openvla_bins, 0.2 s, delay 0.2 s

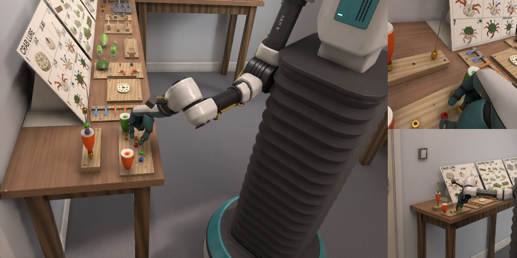R -171 26 977, -32 87 38, -74 -48 47, 13, tips 15 27 125, 16 66 126, 7 44 74, -10 40 66, -21 39 59. Base. Camera 691, 10 -78 -62

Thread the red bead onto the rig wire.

127 131 130 128 128 128 34 128 128 128 128 128 128 128 128 128 128 128 128 128 128 128 128 128 128
